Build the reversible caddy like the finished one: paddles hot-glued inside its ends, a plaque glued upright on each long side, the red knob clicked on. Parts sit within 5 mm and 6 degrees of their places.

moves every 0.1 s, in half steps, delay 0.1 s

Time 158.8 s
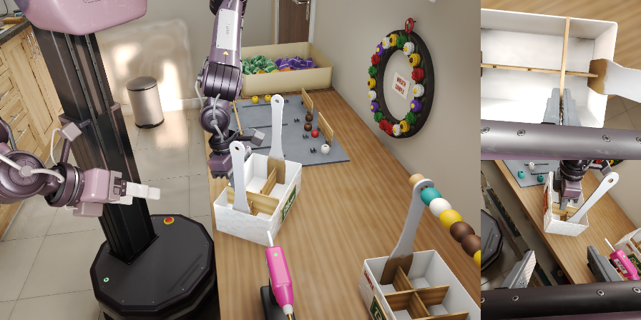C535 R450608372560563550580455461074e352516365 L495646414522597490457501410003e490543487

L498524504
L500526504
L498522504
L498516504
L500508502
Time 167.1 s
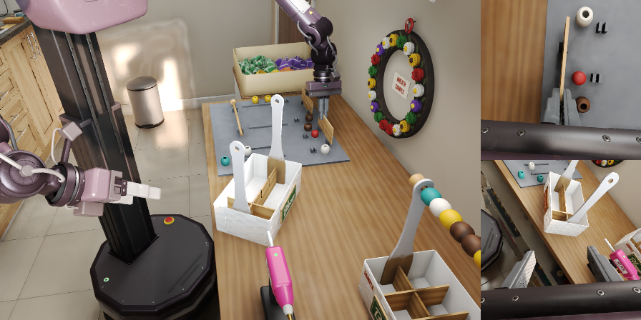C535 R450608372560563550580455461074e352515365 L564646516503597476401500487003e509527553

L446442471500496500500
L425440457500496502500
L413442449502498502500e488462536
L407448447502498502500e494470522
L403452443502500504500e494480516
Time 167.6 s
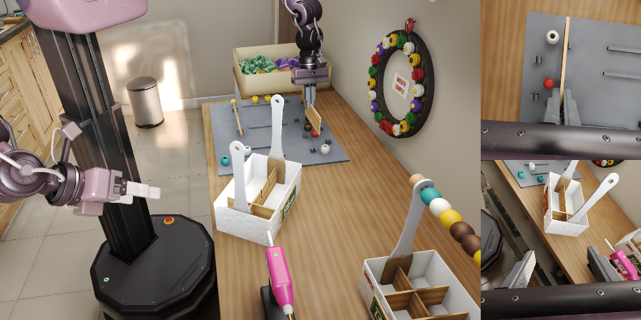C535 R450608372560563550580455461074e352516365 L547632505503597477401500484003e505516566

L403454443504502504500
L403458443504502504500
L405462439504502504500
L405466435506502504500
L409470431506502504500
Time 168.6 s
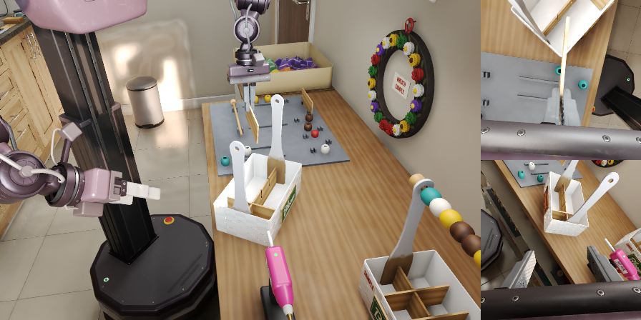C535 R450608372560563550580455461074e352516365 L497615462502599484404497472003e514516539

L477510394496448494500e498528380
L497522396494446492500
L513532402492448492500
L523542420492458494500
L529548440494472494500
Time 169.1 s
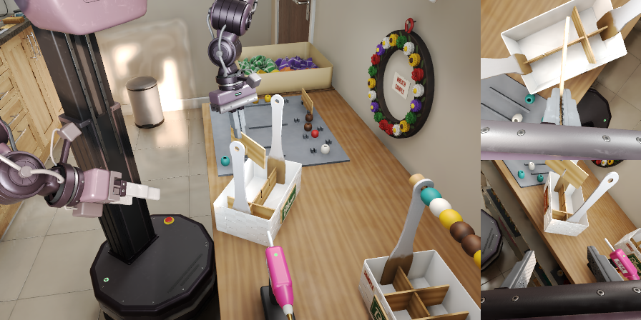C535 R450608372560563550580455461074e352516365 L496621436514598484425500434003e510525510

L528540466496484496500
L518526486498492498500
L510512498
hold
hold
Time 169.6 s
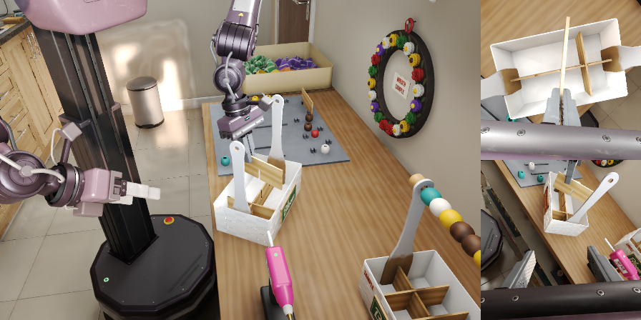C535 R450608372560563550580455461074e352516365 L501629428518597484433500426003e507529505

hold
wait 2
L502500504
hold
L500498504
hold
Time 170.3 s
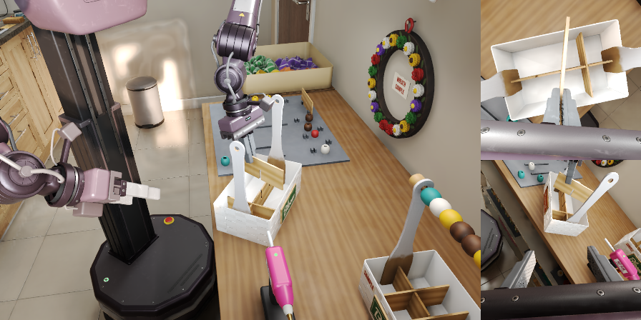C535 R450608372560563550580455461074e352516365 L502629429518597484433500426003e507529505

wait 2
L500504504
L500510504
L498516502500498500500
L498520500500496500500
L496522500500488500500
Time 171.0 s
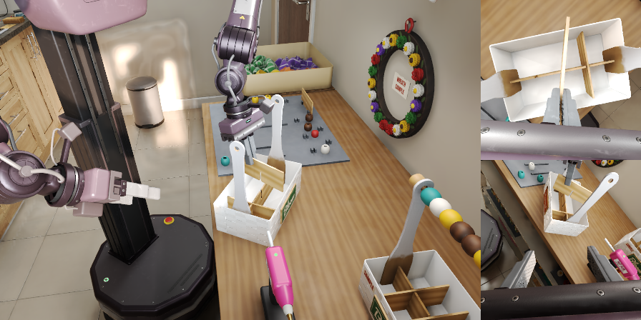C535 R450608372560563550580455461074e352516365 L502632428518597484433500425003e506531504

L496520498498480500500
L494516498498476498500
L494514498500476498500
L496514498500480500500
L496516498500482500500
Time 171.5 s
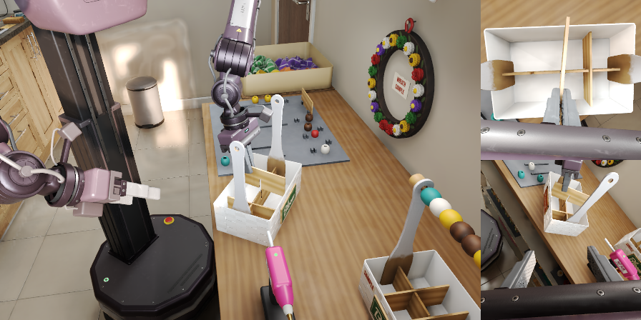C535 R450608372560563550580455461074e352516365 L501638427521597488449500414003e503536500

L500518500500486500500
L498522502500492500500
L500526502
L500526502
L498524504
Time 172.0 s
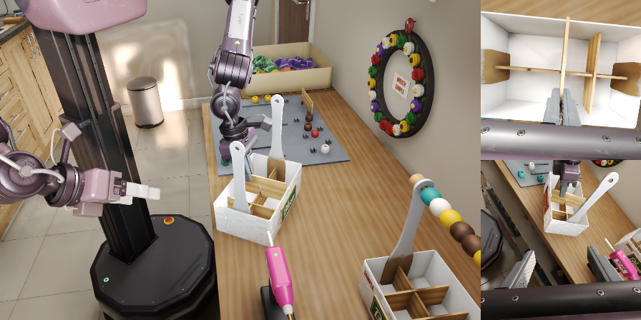C535 R450608372560563550580455461074e352516365 L501644427522597490457501410003e499540498

L498522502
L500524502
L500526504
L498522504
L498516502
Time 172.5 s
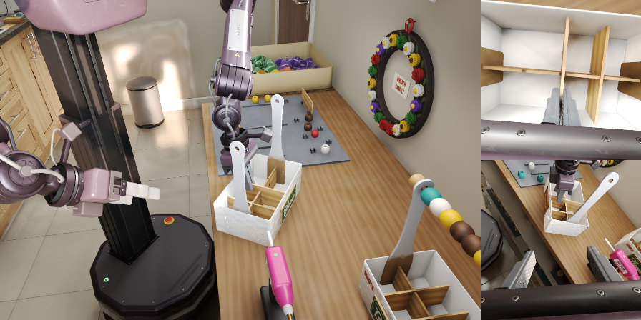C535 R450608372560563550580455461074e352516365 L500652427522597490457501410003e497544497

L498510502
L500504502
hold
hold
L500500502498500500513
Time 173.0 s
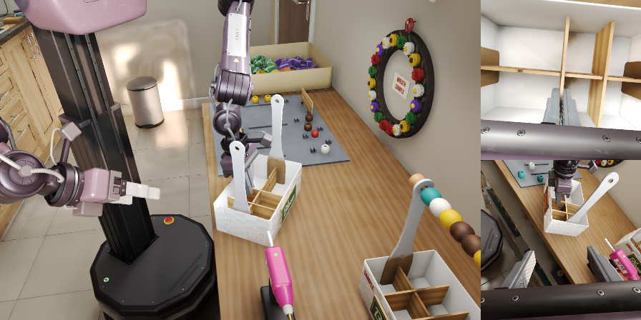C535 R450608372560563550580455461074e352516365 L500653427522597490457501410003e496545496

hold
hold
hold
hold
hold
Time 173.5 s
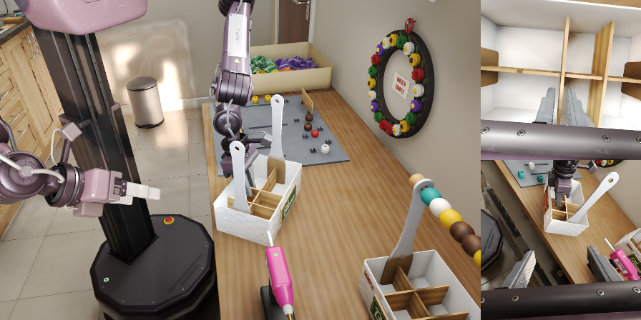C535 R450608372560563550580455461074e352516365 L500654426522597489457500410016e496545496

L498494504
L500486504
L500470504
L500450506
L500434520502502500503
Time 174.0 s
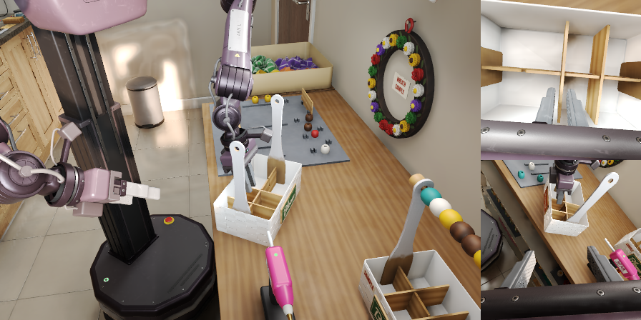C535 R450608372560563550580455461074e352516365 L500647427522597489457500410016e499542498

L503424540502506498500e538454533
L507426566502512494500
L513438592504516490500
L521456608506520484500
L532472616510524478500
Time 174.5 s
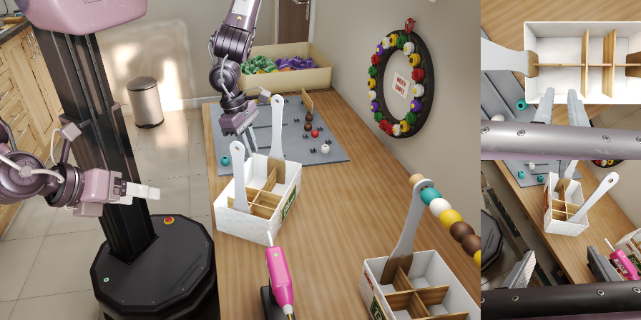C535 R450608372560563550580455461074e352516365 L504630446529595489446506416019e510529516

L540486615514528476500
L548498613516530474500
L556510611516530474500e507468572
L561518605514530480500e497472582
L565522601512530486500e486486610
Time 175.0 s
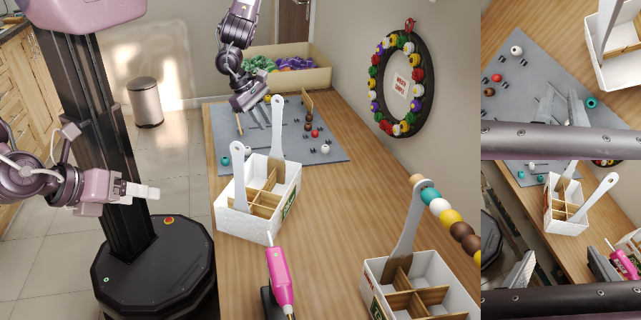C535 R450608372560563550580455461074e352516365 L518630477547588490429531437019e513521539

L567526601510530494500e470498628
L565524599506530502500e454502629
L565522595502530508500e446502617
L565520595498528514500e449496591
L563516597494526520500
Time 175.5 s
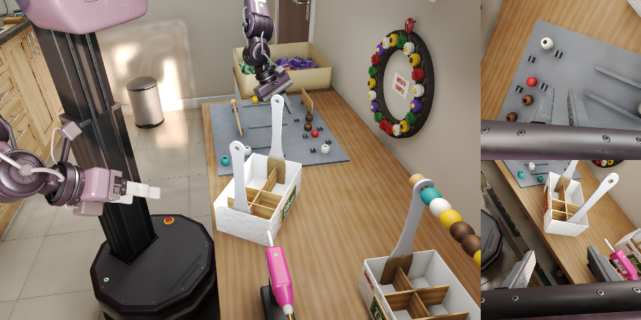C535 R450608372560563550580455461074e352516365 L537637504540590482414531460019e501520572

L559512597492526522500
L553510601492524522500
L545506603490520522500
L541502607490518520500
L536500610492516516500
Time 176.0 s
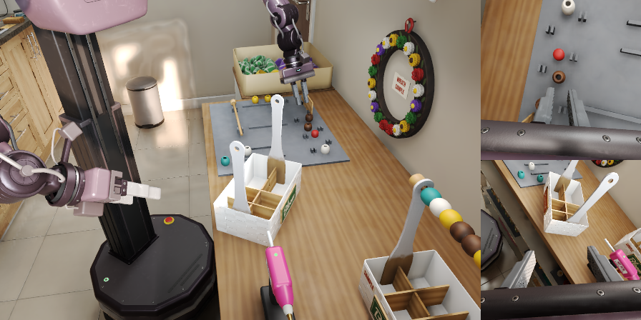C535 R450608372560563550580455461074e352516365 L552639533516594469403509478019e496517579

L530500612492514512500
L524498610494510510500
L519498608496508506500
L513498588
L507498562498502502500
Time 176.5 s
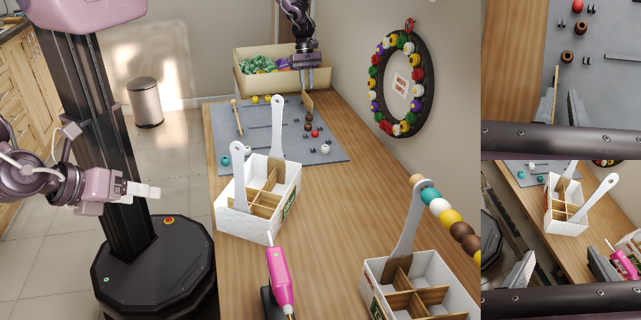C535 R450608372560563550580455461074e352516365 L559639564505593463401500487019e496521578

L504498536
hold
hold
hold
hold
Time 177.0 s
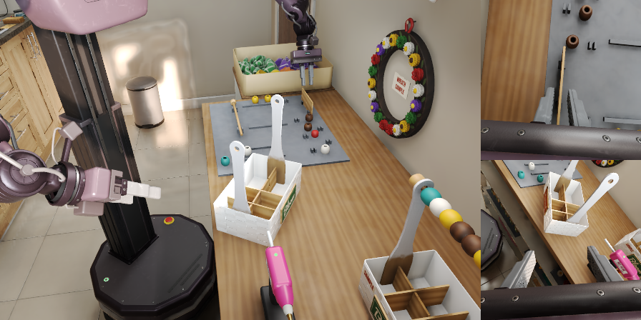C535 R450608372560563550580455461074e352516365 L559639567505593462401500487019e497522577

hold
hold
L496498500
L496498498
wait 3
L496504504
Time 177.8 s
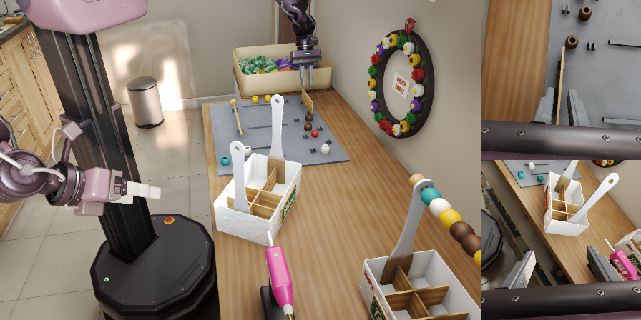C535 R450608372560563550580455461074e352516365 L559639566505593462401500487019e497522577

L496512508
L496522514
L496530516
L494532514
L496530510
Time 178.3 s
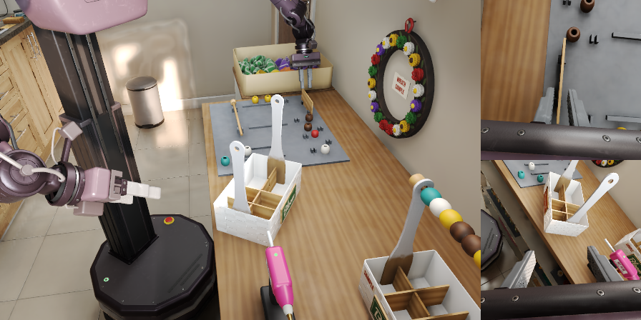C535 R450608372560563550580455461074e352516365 L559645569505593462401500487019e497529574

L498526508
L498522504
L496516502
L496510500
hold
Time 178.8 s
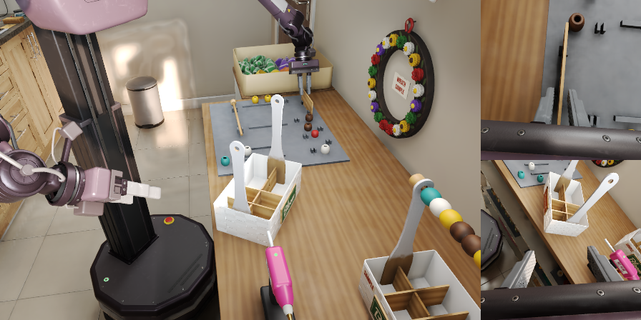C535 R450608372560563550580455461074e352516365 L558652571505593462401500487019e497536570

hold
L498496500502500498481
hold
L498498502500500500500
hold
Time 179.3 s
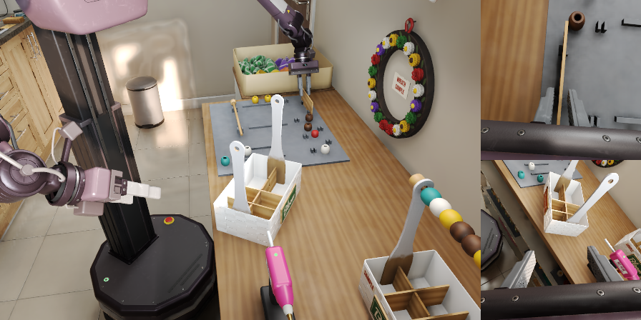C535 R450608372560563550580455461074e352516365 L559652571505593463401500487008e497536570

hold
L496498498
hold
hold
L498494500
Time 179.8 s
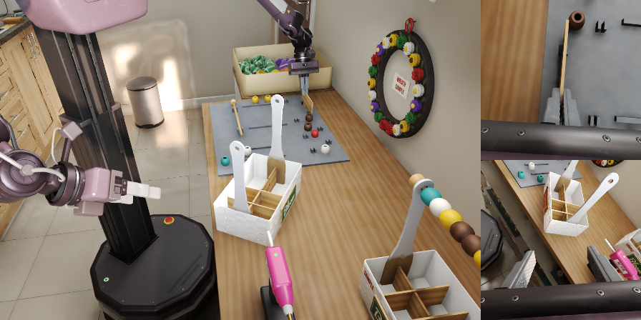C535 R450608372560563550580455461074e352516365 L559652571505593463401500487003e497536570

L498488500
L498478500
L496466496
L494448482500504506500
L485434462500508514500
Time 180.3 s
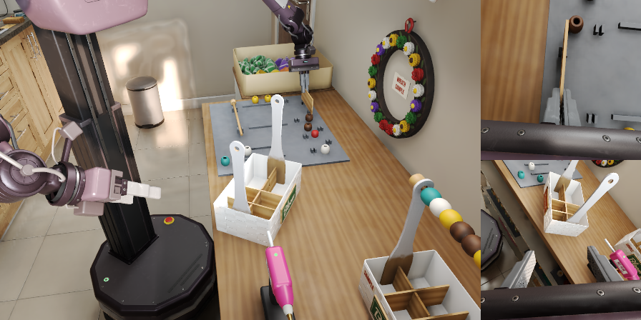C535 R450608372560563550580455461074e352516365 L558647570504593463401500487003e498527574

L471426438500514524500
L459424417500520534500e528464470
L451426403501522540500
L443432397499524542500
L441438397499524540500
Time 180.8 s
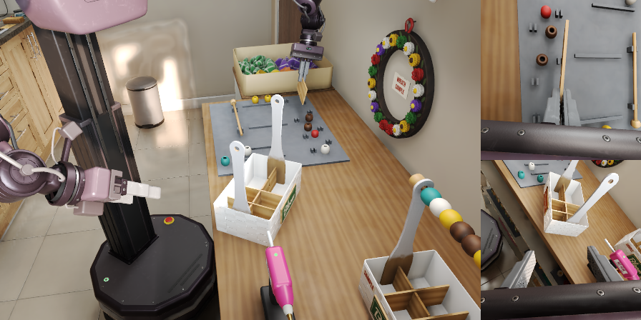C535 R450608372560563550580455461074e352516365 L547626547469589466405469506003e505516567

L437444395500520536500
L433452395500516528500
L431458395500514522500
L431466397500508516500
L433472395498504510500
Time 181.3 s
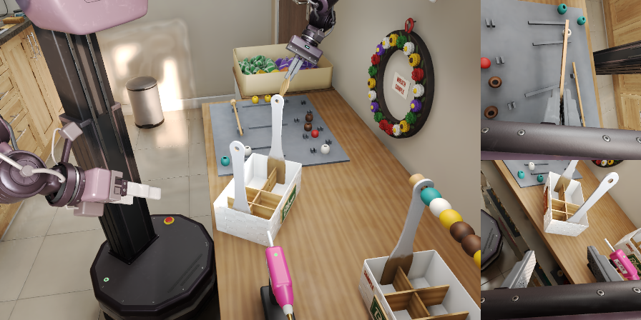C535 R450608372560563550580455461074e352516365 L531614521445579472417448518003e510510557

L435478395498500502500
L435484395500496496500
L437490395504488488500
L441496393510476482500
L443502393518460478500
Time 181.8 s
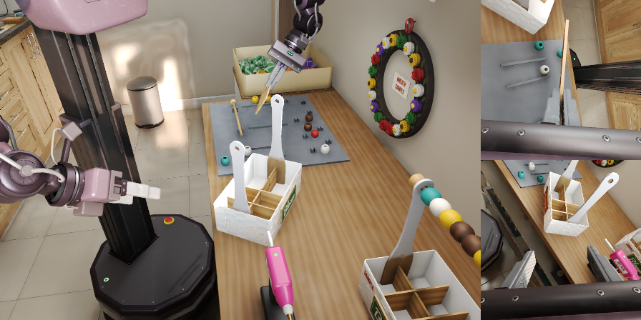C535 R450608372560563550580455461074e352516365 L513610491449581472414451512003e508511561

L447508395522448474500
L455514397524436470500
L463520403524428470500
L471524408520422470500
L481528416516420468500
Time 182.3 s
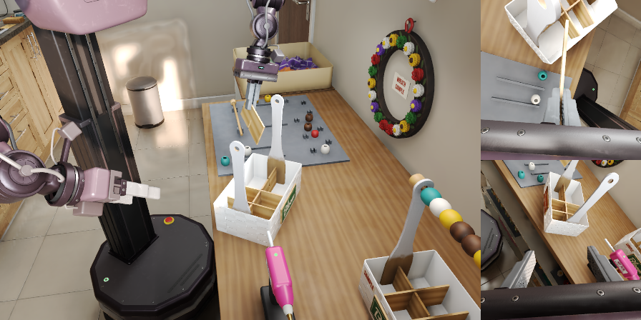C535 R450608372560563550580455461074e352516365 L500615459494597475418481446003e513518545

L493532422512420468500
L503538428508420470500e488538344
L517542438502426474500e472534358
L529542450498436478500e464536390
L530534468498452484500
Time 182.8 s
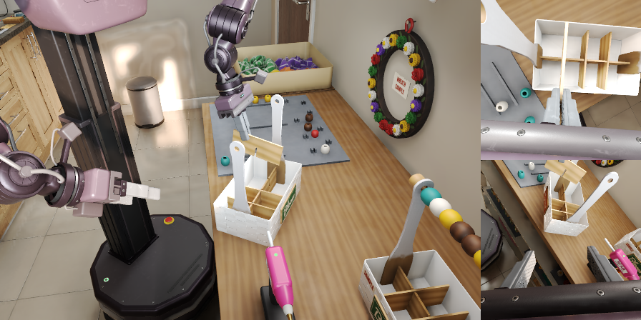C535 R450608372560563550580455461074e352516365 L501625441530595489466500406003e508528508

L524524484498472492500
L516512496498488496500
L506502502500496498500
hold
hold
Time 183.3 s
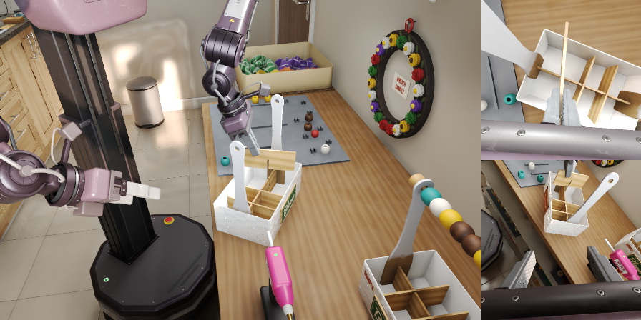C535 R450608372560563550580455461074e352516365 L505629437537593495485500401003e505531502

hold
hold
L502498506
hold
hold
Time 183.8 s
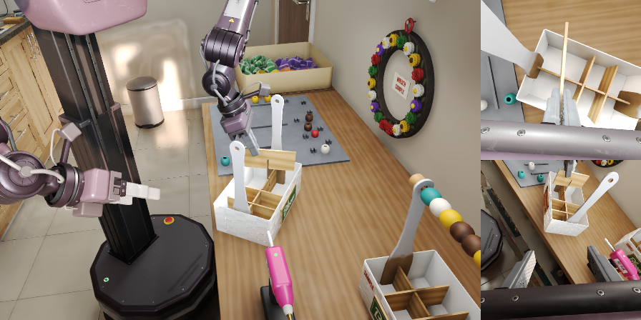C535 R450608372560563550580455461074e352516365 L506629437537593495485500401003e506531503

L500500504
hold
hold
L498502502
L498508502498500498500
L500516504498502494500
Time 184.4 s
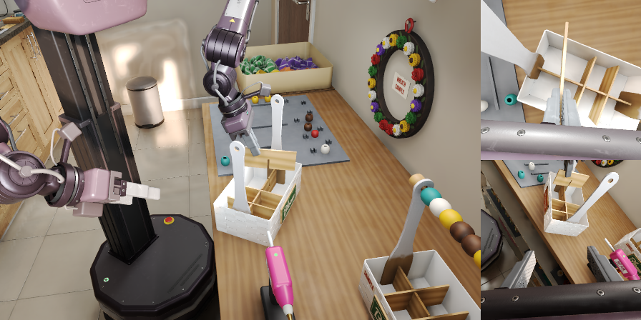C535 R450608372560563550580455461074e352516365 L506630437538592494485500401003e505532503

L500520506498504494500
L500520506498512496500
L500520508500518496500
L500518508500522498500
L500516510498526500500
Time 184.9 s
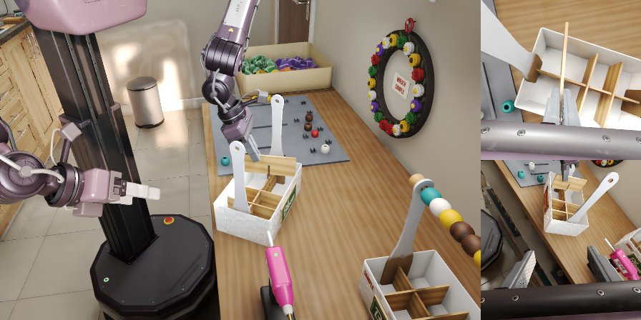C535 R450608372560563550580455461074e352516365 L506636438541591490474501403003e506533504

L500514510498524500500
L502514508500518500500
L502518504500512500500
L500522502500508500500
L498526502
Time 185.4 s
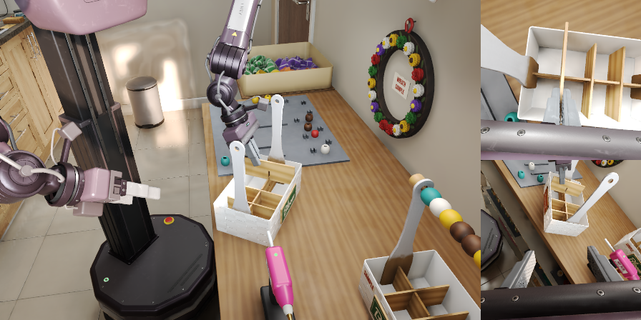C535 R450608372560563550580455461074e352516365 L507641439538591483458500409003e507532507

L498528504
L498526504
L500522504
L498526504
L500526504
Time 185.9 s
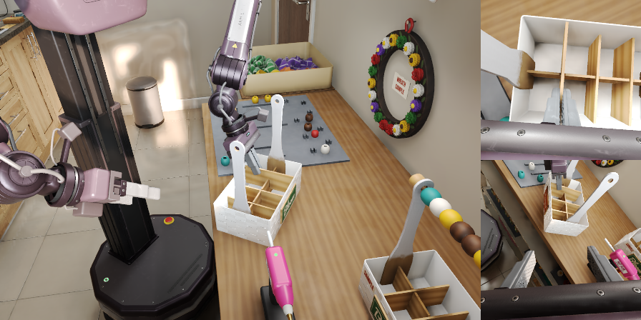C535 R450608372560563550580455461074e352516365 L506649439538591482457500410003e505536506

L500522502
L500516502
L498510502
L498504502
hold
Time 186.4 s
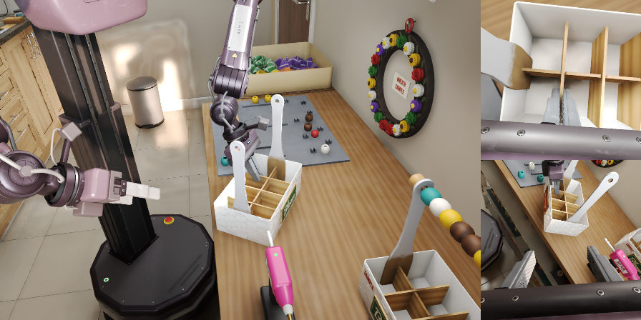C535 R450608372560563550580454461074e352516365 L507653439538591482457500410003e504539505

hold
L498504504500500500513
hold
hold
hold
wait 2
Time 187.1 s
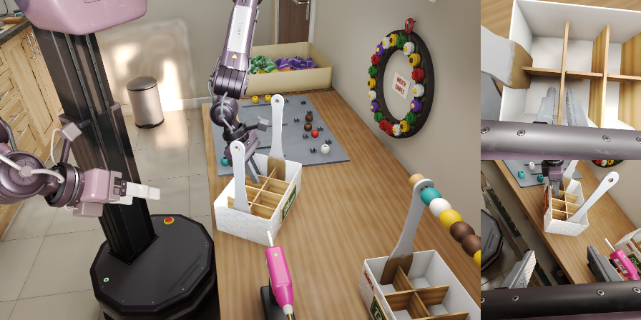C535 R450608372560563550580455461074e352516365 L506654439538591483457500410016e503539505

L500494502
L500488502
L500472502
L498454504e514470506
L492440514502502502500
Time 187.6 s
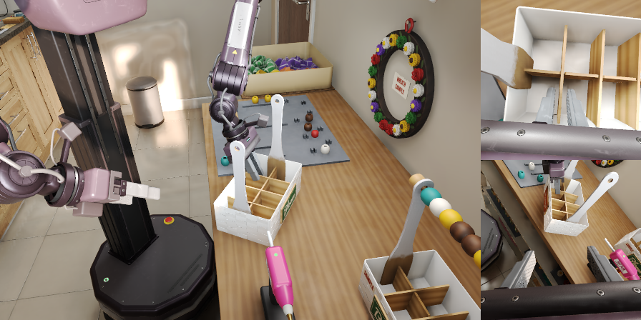C535 R450608372560563550580455461074e352515365 L506646440538591482457500410016e505535506

L482430530504506502500
L473434554508510502510
L465448580514514504500
L465466598520518506500
L470484610522520508500
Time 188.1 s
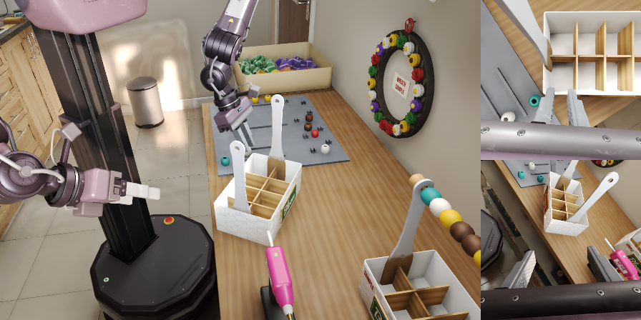C535 R450608372560563550580455461074e352515365 L499633456533594488447508416026e512525517

L476502616524524510500e513476552
L482514620524526512500
L484522618526530514500e501504572
L488528618528534516500e493522586
L490532620528536520500e487522588
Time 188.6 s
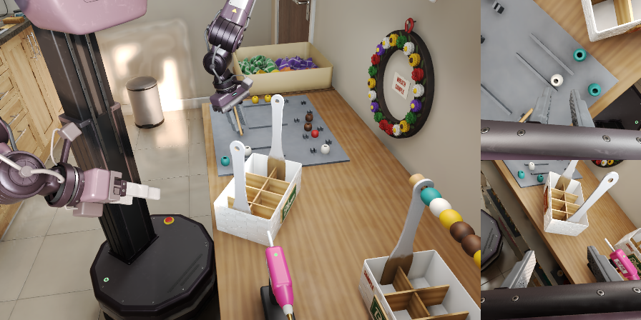C535 R450608372560563550580455461074e352516365 L494638492519598506422519440026e513524537

L490530620528538524500e483516574
L492530620530540528500e483514564
L492530618528542530500e485508548
L492532612524538528500e483512544
L495534604520532524500e484514532
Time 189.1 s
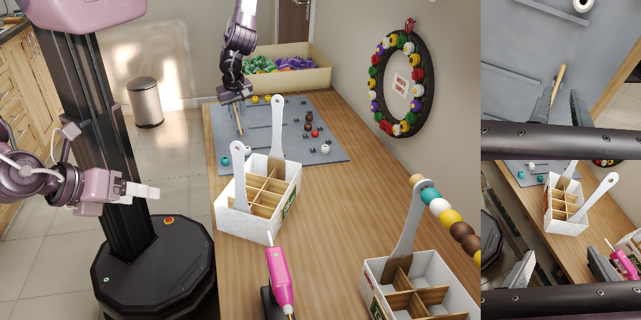C535 R450608372560563550580455461074e352516365 L492646521501596526404508474026e508528555

L497532584514524518500e488512522
L499524556508514512500e488514520
L500514532504508506500e490512514
hold
hold
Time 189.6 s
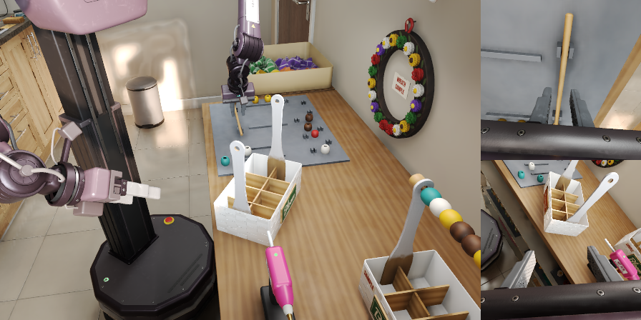C535 R450608372560563550580455461074e352516365 L492651535495594534401500487026e505530560

hold
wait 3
L498500502
hold
L498500500
L498500500
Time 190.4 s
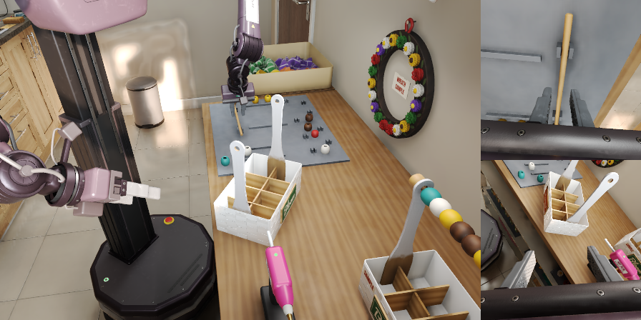C535 R450608372560563550580455461074e352516365 L491651535496594534401500487026e505530560

hold
hold
L498506504
L498514508
L498524510
L498530510
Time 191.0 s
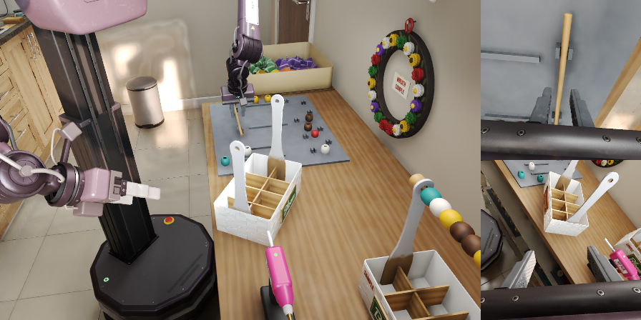C535 R450608372560563550580455461074e352516365 L491654536496594534401500487026e505532559

L498528512
L498524512
L496518508
L498510506
L500504504
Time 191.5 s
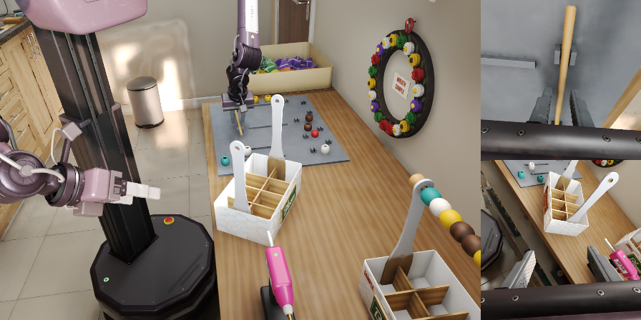C535 R450608372560563550580455461074e352516365 L491660538496594534401500487026e504535558

hold
hold
L498500502500500500474
hold
hold
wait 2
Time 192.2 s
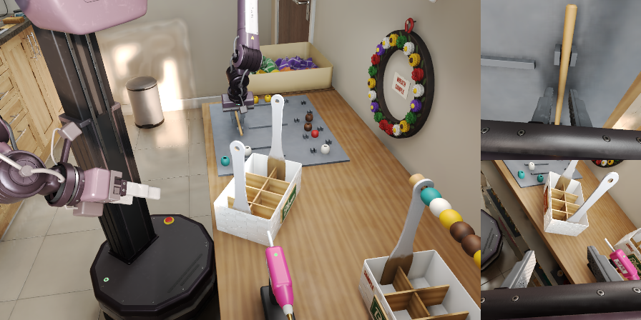C535 R450608372560563550580455461074e352516365 L491661538496594534401500487008e504535558

hold
hold
hold
L500492500
L498480498
L498466488498492498500
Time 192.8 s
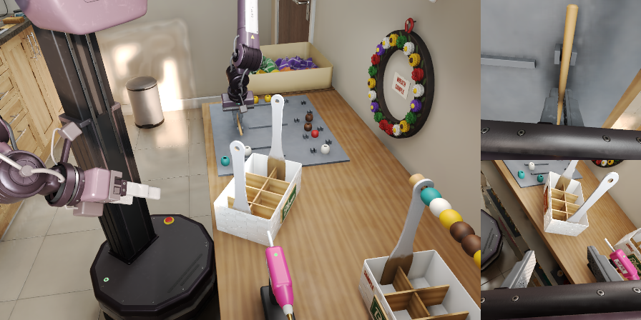C535 R450608372560563550580455461074e352516365 L491658537495594534401500486008e504534559

L498454472496482496500
L495448442492466494500
L491446414486448494500
R500498508 L489450396484434494500
R504498516500500500470 L490458384484426496500
